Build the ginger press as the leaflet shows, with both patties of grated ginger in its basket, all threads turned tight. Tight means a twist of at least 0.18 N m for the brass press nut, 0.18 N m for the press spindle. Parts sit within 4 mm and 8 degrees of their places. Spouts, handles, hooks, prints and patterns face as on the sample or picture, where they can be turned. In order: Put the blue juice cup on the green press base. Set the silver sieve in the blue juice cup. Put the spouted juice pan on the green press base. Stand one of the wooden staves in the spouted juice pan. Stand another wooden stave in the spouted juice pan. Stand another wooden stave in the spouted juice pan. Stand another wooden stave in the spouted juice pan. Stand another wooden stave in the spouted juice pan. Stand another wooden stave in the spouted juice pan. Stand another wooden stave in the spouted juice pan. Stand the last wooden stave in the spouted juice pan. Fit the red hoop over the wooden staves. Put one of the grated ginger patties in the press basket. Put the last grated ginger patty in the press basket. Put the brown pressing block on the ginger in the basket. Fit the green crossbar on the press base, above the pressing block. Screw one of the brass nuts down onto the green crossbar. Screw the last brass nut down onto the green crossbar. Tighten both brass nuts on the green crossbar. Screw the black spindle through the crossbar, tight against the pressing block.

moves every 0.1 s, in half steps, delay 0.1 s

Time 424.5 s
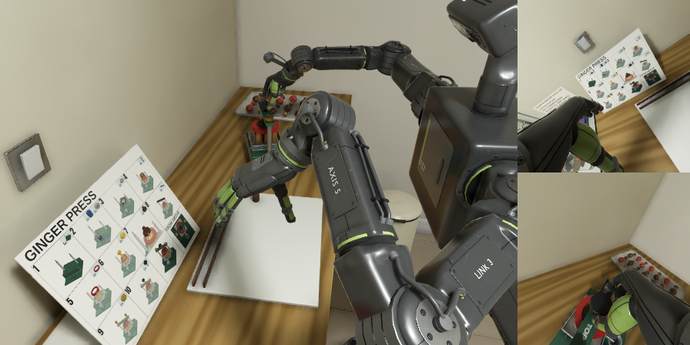C532 R506629566466594490470500595023t514522624i517574626m507545563r490543556l478542551e607589557 L501606383499600500600501491096t515512623i521394624m504394625r487393622l472396602e544592315

hold
hold
hold
R503492496
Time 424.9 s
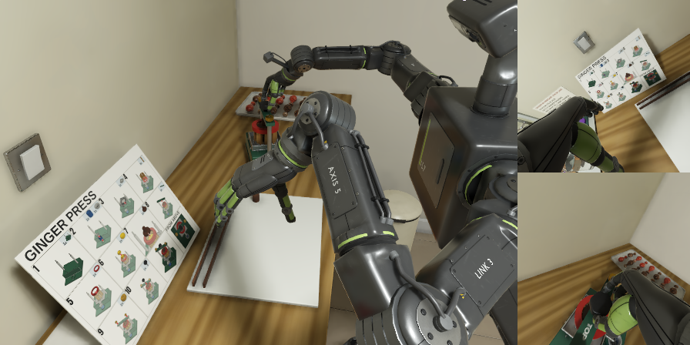C532 R506629566467594489469500595023t514522624i517575626m507545563r490543556l478542551e606589557 L501606383499600500600501491096t515512623i521394624m504394625r487393622l472396602e544592315

Rt504530491
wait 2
R500492496502508499500t505530490
R502492495502518499500
R502492495501528502500
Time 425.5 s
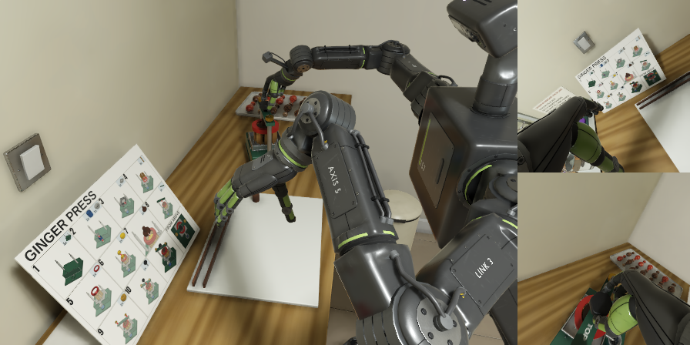C532 R506629566467594492475500597022t513522624i518575626m507545563r490543556l478542551e605588556 L501606383499600500600501491096t515512623i521394624m504394625r487393622l472396602e544592314

R502492495501534502500
R502492495501530502500t507530490e472476494
R502492495501522502500e479480495
R501492497502512499500e485490497
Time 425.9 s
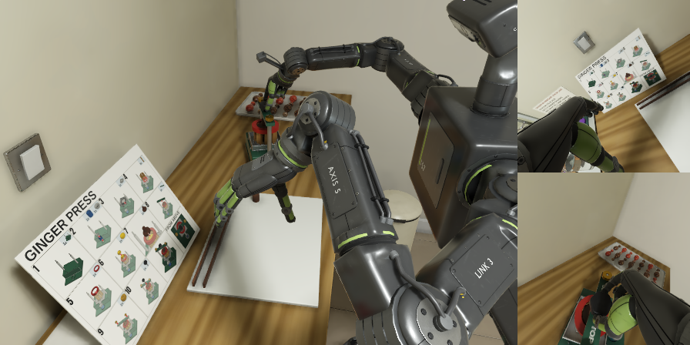C532 R506629566465594498497500600023t514522624i518575626m507545563r490543556l478542551e600584555 L501606383499600500600501491096t515512623i521394624m504394625r487393622l472396602e544592314

R501492497502504499500
hold
hold
R500490496501508502500t507530490
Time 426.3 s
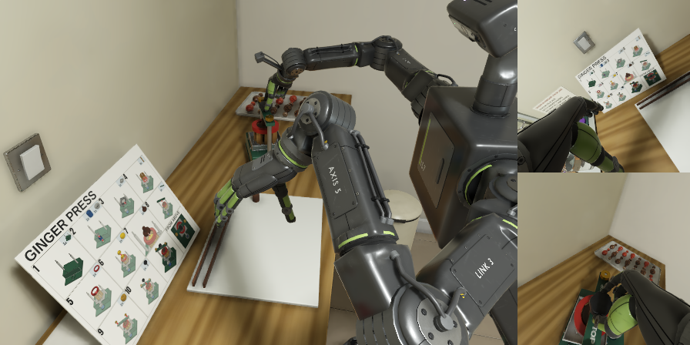C532 R506629566465594499498500600023t514522624i518575626m507545563r490543556l478542551e599584555 L501606383499600500600501491096t515512623i521394624m504394625r487393622l472396602e544592314

R500490496501518502500
R500490496501528502500
R499490494503532501500
R499490494503530501500
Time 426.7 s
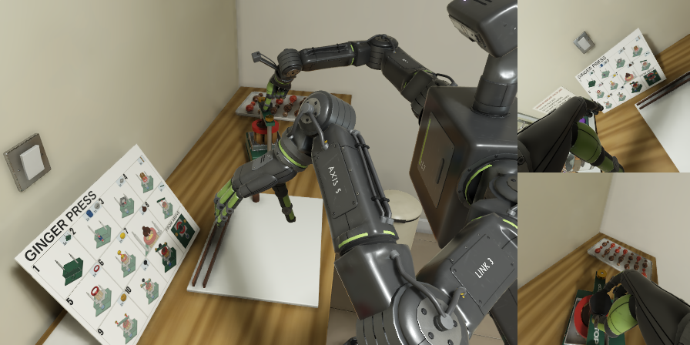C532 R505629566465594506517500599023t515522624i517575626m506545563r490543556l478542551e593582554 L501606383499600500600501491096t515512623i521394624m504394625r487393622l472396602e544592314

R500490496500522500500
R500490496500512500500t508530490
hold
hold
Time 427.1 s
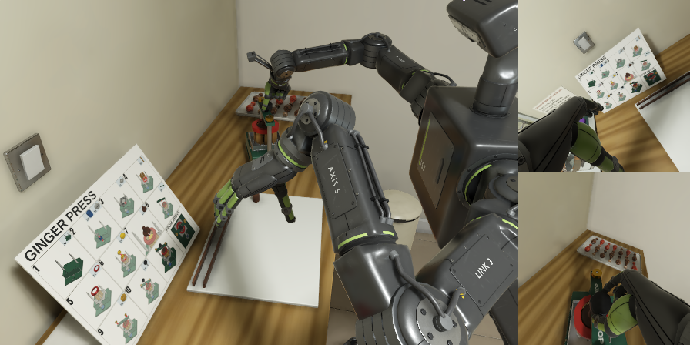C532 R505630566467594509528500596023t516522624i517575626m506545563r490543556l478542551e590581553 L501606383499600500600501491096t515512623i521394624m504394625r487393622l472396602e544592314

R500490496502510504500
R500492496502522508500
R499492494504530512500
R499492494505536511500e469488487
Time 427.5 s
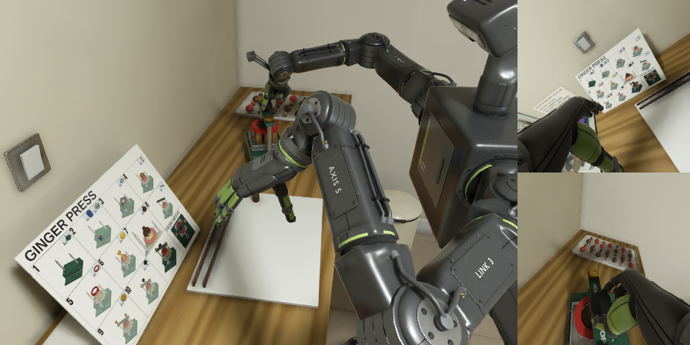C532 R505630566464592515541501591023t516522624i517575626m507545563r490543556l478542551e587581552 L501606383499600500600501491096t515512623i521394624m504394625r487393622l472396602e544592314

R499492494505532511500e469490487
R500490496506526508500e474494489
R500490496503514505500e485492492
Re494496496
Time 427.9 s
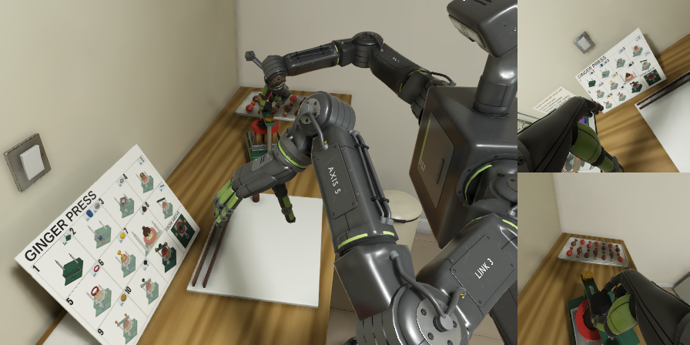C532 R505630565463590525557501582023t516522624i517575626m506545563r490543556l478542551e582579549 L501606383499600500600501491096t515512623i521394624m504394625r487393622l472396602e544592314

hold
hold
Rt506523494i501475493
Rt502508499i500491499
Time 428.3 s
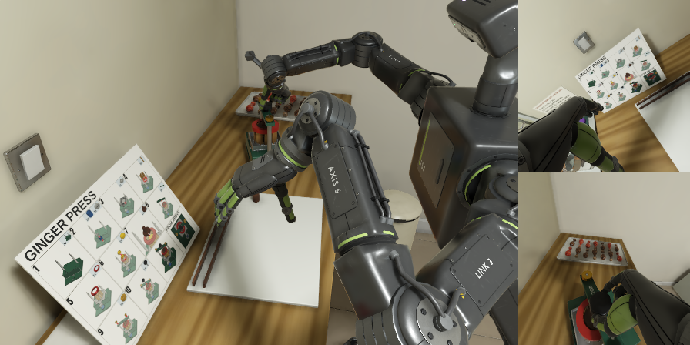C532 R505630565463590525557501582023t516522624i517575626m507545563r490543556l478542551e582579549 L501606383499600500600501491096t515512623i521394624m504394625r487393622l472396602e544592314

Rt500499500i500501500
Rt500497500i501503500
Rt500495500i501504500
Rt500488500i500509500m500499505r500498504l500498504
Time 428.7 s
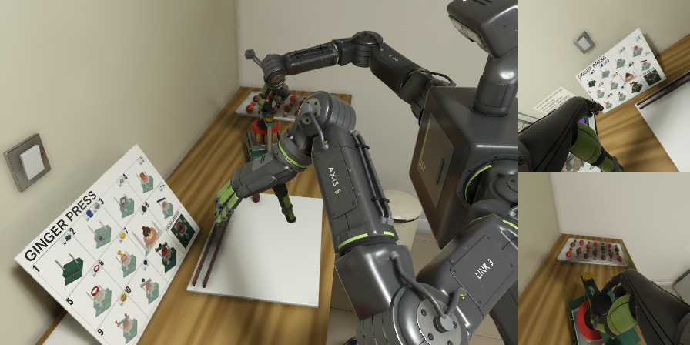C532 R505629565463589525557501582027t516519624i517579626m507545563r490543556l478542551e582579549 L501606383499600500600501492096t515512623i521394624m504394625r487393622l472396602e544592314

Rt499491500i499509500m500500506r500499503l500499503
Ri498504500m500500506r500498507l501498506
Rt499499500i498498500m500500506r500499504
Rm500499505r500500504l500500503
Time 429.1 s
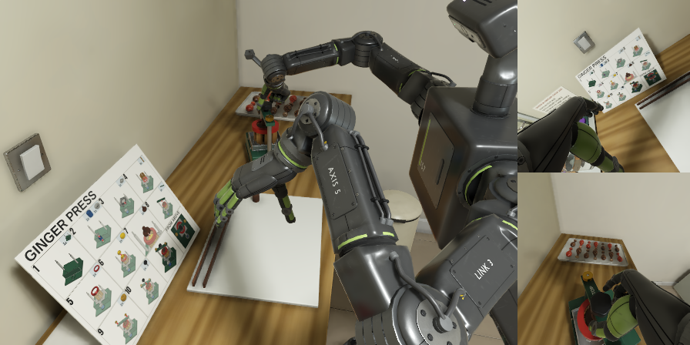C532 R505629565463589525557501582039t515511624i515585626m506544570r490541562l479540556e582579549 L501606383499600500600501492096t515512623i521394624m504394625r487393622l472396602e544592315

Rr500500502l500500502
Rm500500502r500500502l500499502
R502498499r500500502l501499502
Rr500500502
Rr500499501
R504498498r500499501
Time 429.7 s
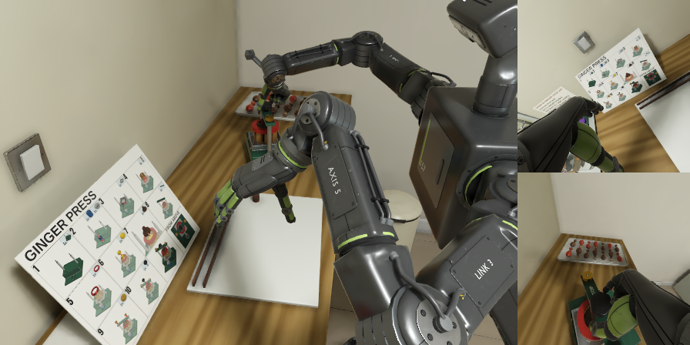C532 R505629565463589525557501582038t515511625i515583626m506544574r490541566l479539559e582579549 L501606383499600500600501491096t515512623i521394624m504394625r487393622l472396602e544592315

R504500500
hold
R502498499
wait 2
R502496499502490499500
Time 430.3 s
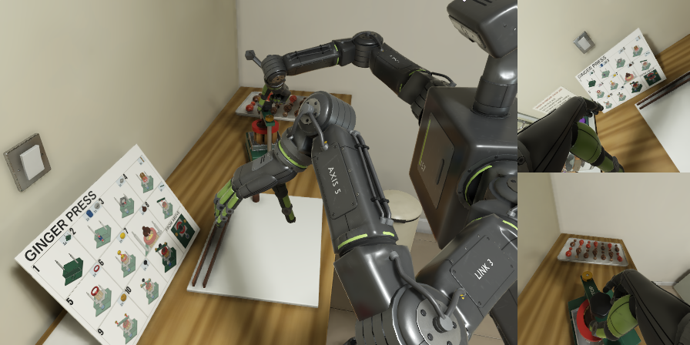C532 R505629566463589525557501582038t515511625i515583626m506544574r490540566l479539559e582579549 L501606383499600500600501491096t515512623i521394624m504394625r487393622l472396602e544592315

R503496501501474497500
R505496502498452496500
R504496504498434496500
R505496506498426496500
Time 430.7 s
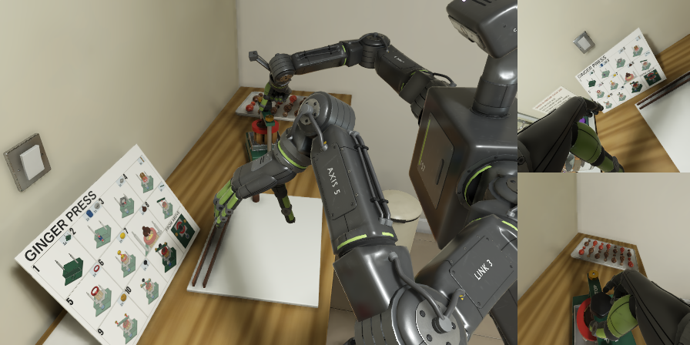C532 R505629566459591511527500596038t515511625i515583626m506544574r490540566l479539559e593583554 L501606383499600500600501491096t515512623i521394624m504394625r487393622l472396602e544592315

R503496505501422497500
R502498504501422497500
R501496502503426496500
R501496502503444496500
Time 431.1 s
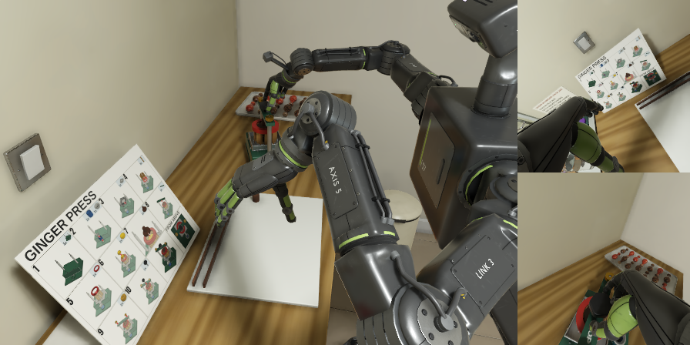C532 R506629566462592489470499595038t515511625i515583626m506544574r490540566l479539559e608590557 L502606383499600500600501491096t515512623i521394624m504394625r487393622l472396602e544592315

R500496500502464499500
R501496497500482500500
hold
hold
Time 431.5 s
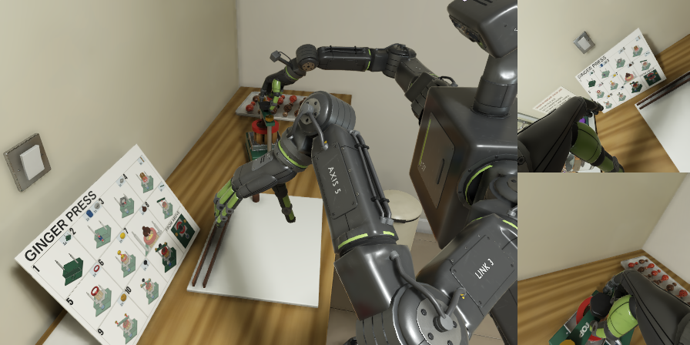C532 R505629566465592483454499589037t515511625i515583626m506544574r490540566l479539559e611591557 L501606383499600500600501491096t515512623i521394624m504394625r487393622l472396602e544592315

Rt500504500i500497500
hold
Rt500504500
Rt500504500i500495500
Rt500504500i500494500
Rt500504500i500493500
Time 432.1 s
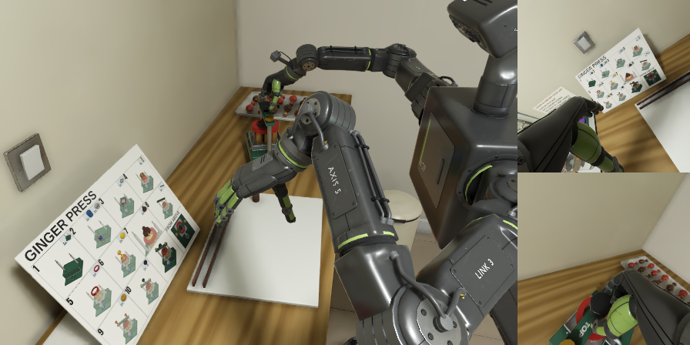C532 R505629566465592483454499589029t515517625i515577626m506544574r490540566l479539559e611591557 L501606383499600500600501491096t515512623i521394624m504394625r487393622l472396602e544592315

Rt500504500i500492499
Rt500504500i500497499
R503498496t500504500
Rt500506499i501491499
Rt501517496i503478495m500500498r500500498l500500498
Rt502527492i505467490m500500497r500500497
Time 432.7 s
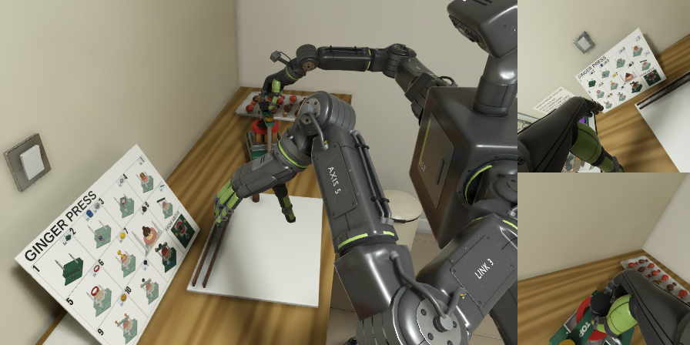C532 R505629566465592483454499589023t515521624i515574626m507544572r490540564l479539558e611592557 L501606383499600500600501491096t515512623i521394624m504394625r487393622l472396602e544592315

Rt502530490i505465488m500500497l501500497
Rm500500497r500500497
Rm500500497r500500497l501501497
Rm500500497
Rm500500497r500500497l500500498
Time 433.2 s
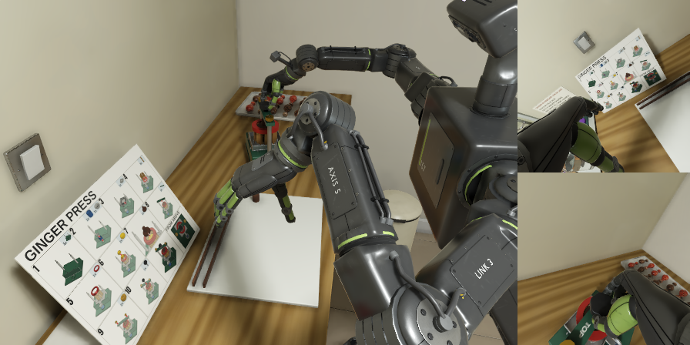C532 R505629566465592483454499589022t515522624i514574625m507544568r490540561l479540554e611592557 L501606383499600500600501491096t515512623i521394624m504394625r487393622l472396602e544592315

R503498496m500500497l500500498
Rm500500497r500501497l500500498
hold
Rm500500497l500501499
R504498496498508501500m500501498r499501498l500501499
R504498496498518501500
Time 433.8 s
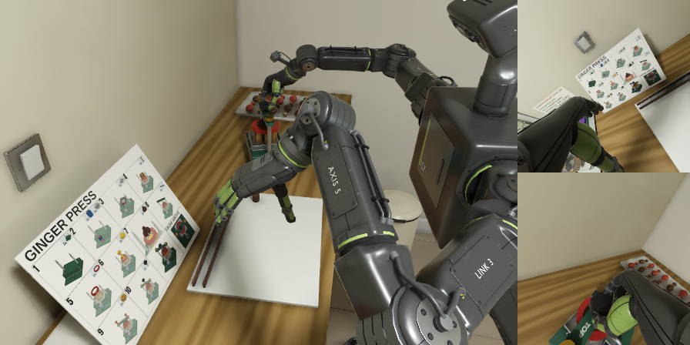C532 R505629566464592484456499590022t515522624i514574625m507544563r490541557l479540552e611591557 L501606383499600500600501491096t515512623i521394624m504394625r487393622l472396602e544592315

R504498494497528504500
R504498494498534505500r500502499l500501499
R504498494498530505500
R504498494499522503500
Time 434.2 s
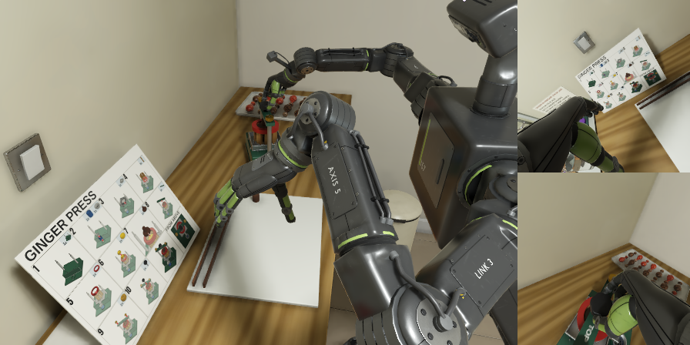C532 R505629566458590490477499597022t513522624i515574625m507545563r490543556l478542551e608590557 L501606383499600500600501491096t515512623i521394624m504394625r487393622l472396602e544592315

R504498496500514500500e487490497
R503498496500506500500t506529491
hold
hold
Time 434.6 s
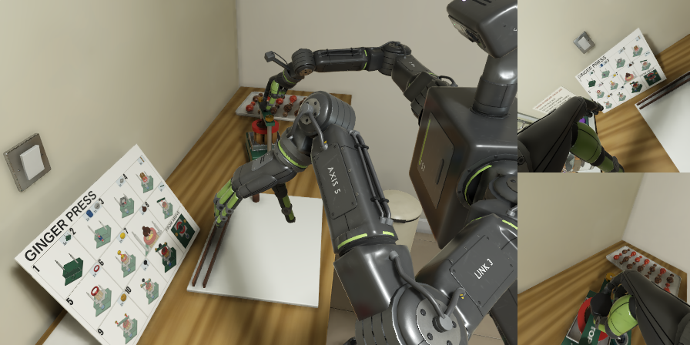C532 R505629566457590492482500598022t513522624i515574626m507545563r490543556l478542551e607589557 L501606383499600500600501491096t515512623i521394624m504394625r487393622l472396602e544592315

R504498496501508502500
R504498494499516503500
R504498494500524504500
R504498494501528506500
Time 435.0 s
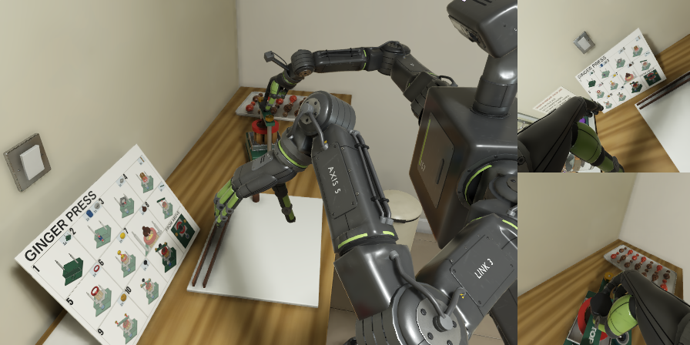C532 R505629566455589497492500600022t513522624i515574626m507545563r490543556l478542551e605588557 L501606383499600500600501491096t515512623i521394624m504394625r487393622l472396602e544592315

R504498494501526506500
R504498494500520504500t507529491
R502498495499512503500
hold
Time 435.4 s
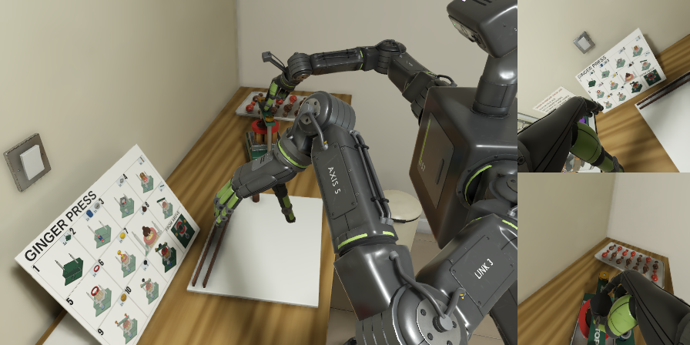C532 R505629566452588503506500600022t513522624i516574626m507545563r490543556l478542551e602587556 L501606383499600500600501491096t515512623i521394624m504394625r487393622l472396602e544592315

hold
R502498495500508500500
R502498495500516500500t509529491i504467489e478486496
R501498493500524500500
